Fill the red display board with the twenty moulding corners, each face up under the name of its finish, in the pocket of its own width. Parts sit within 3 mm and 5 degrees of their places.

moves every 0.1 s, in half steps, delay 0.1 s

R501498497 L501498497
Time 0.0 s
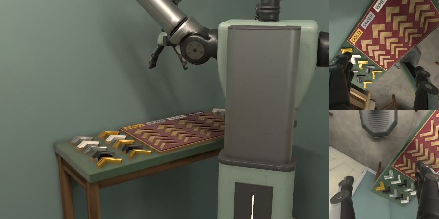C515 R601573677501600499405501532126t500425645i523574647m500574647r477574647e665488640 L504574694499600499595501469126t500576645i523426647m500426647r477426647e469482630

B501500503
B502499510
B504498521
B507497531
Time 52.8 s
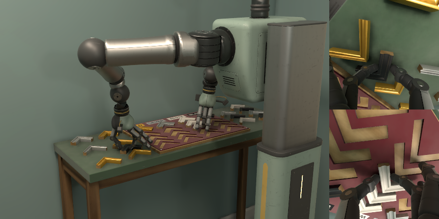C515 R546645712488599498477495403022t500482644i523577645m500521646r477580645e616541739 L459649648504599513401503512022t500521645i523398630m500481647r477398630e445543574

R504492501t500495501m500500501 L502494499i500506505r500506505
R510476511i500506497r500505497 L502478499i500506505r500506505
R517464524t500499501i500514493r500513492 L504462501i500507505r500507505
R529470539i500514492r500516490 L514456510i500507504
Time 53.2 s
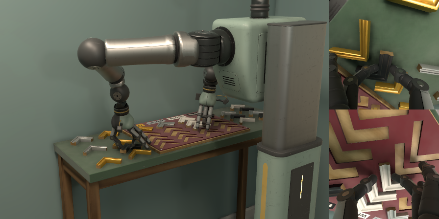C515 R547643714488599498477495403029t500476644i523578645m500523647r477581644e618540739 L459647648504599513401503512020t500520644i523406636m500482646r477405636e445542574

R538486552i500513491m500501500r500513491 L527460522i500507504r500504502
R544496563499498498500i500512491r500510492 L546474541499500498500i500507504r500505503
R547498568r500507494 L562490556i500507504r500506503e494488579
R547500568e546490499 L574498565i500506503r500506503e497488599
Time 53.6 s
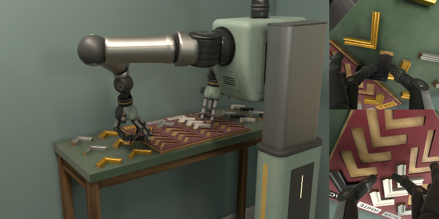C515 R554639724489599497478495403030t500476645i523595634m500523647r477597633e628537740 L464640653505599513401503512020t500520644i523414641m500482646r477412640e445540577

R547498568i500504497 L577498568e504494607
R547498568501500497500 L580498571499500498500i500503501r500505502e509500609
R547498566t500499500r500501499 L580498569e517502608
R547498568 L580498569i500502501r500504502e522498605
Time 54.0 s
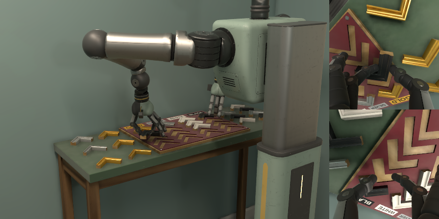C515 R563639739489599497478495403030t500476645i523603629m500523647r477602630e638535739 L480640667505599512401504512020t500520644i523420644m500482646r477418643e445538599

R547498568 L578498570499500498500
R546498569501500497500 L578496570
R547500566 L579500568
R544498565 L577498568
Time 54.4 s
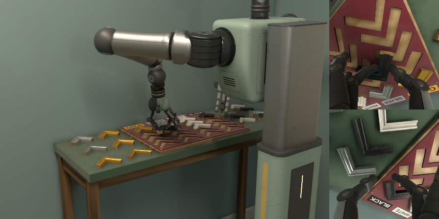C515 R573639754490599497478495403031t500475645i523603629m500523647r477602629e645535738 L498640683506599511401505511020t500519644i523422645m500482646r477422645e452538622

R546498564 L577498568
R547498566501498497500 L577498568499500498500e557504584
R545498567 L576498566e560502579
R544496565 L575498569501502497500e566508572
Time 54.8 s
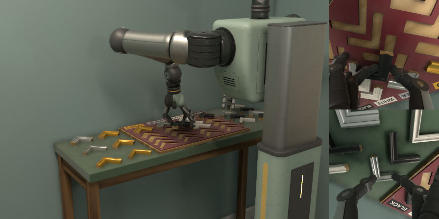C515 R583639769491600497479495402031t500475645i523603629m500523647r477602629e648535738 L514640698507599511401505511020t500519644i523422645m500482646r477422645e463540641

R544496563 L575498567e568508567
R544496565501500497500 L576498566
R544496565e474516505 L577498568
R546498564 L575498569499500498500
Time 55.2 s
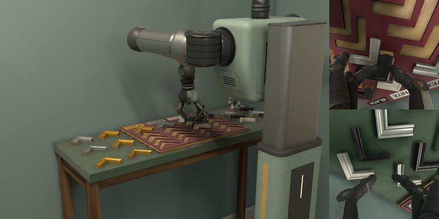C515 R593639784491600497479495402031t500475645i523603629m500523647r477602629e647535738 L531640714508599511401506512020t500519644i523422645m500482646r477422645e479541657

R544498565501500497500 L575496567
R540498560 L568500561
R534502549e454530508 L558506551
R524514532 L540512535
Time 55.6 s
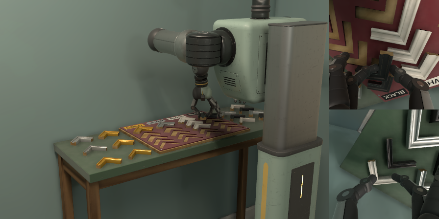C515 R602639799492600497479495402031t500475645i523603629m500523647r477602629e641539739 L548640729508599509401507512020t500519644i523422645m500482646r477422645e498544668

R515520518 L524516521
R506512506 L512512509
R502502499
hold
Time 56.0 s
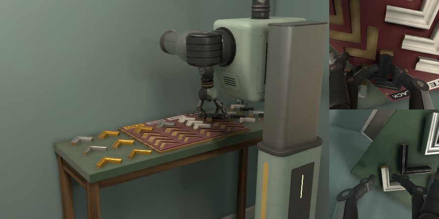C515 R606643805492600497479495402031t500475645i523603629m500523647r477602629e635544740 L554643735508599510401507512020t500519644i523422645m500482646r477422645e508546671

hold
hold
hold
R498498494 L498498494
R497496492 L495498493
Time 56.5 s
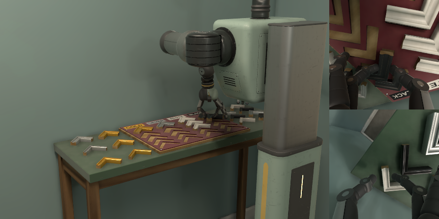C515 R606643805493600497479496402031t500475645i523603629m500523647r477602629e635544740 L554643735508599510401507512020t500519644i523422645m500482646r477422645e508546671

R499496492
R500496494
hold
hold
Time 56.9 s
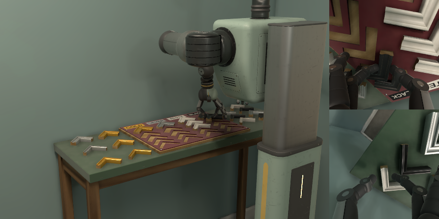C515 R606643805493600497479496402031t500475645i523603629m500523647r477602629e636544740 L553643735508599510401507512020t500519644i523422645m500482646r477422645e507546671

R489502498500498500500 L499502498500502500500
R480506497 L500506500500504500500
R483510495498498501500 L499508498
R496510495 L501508496
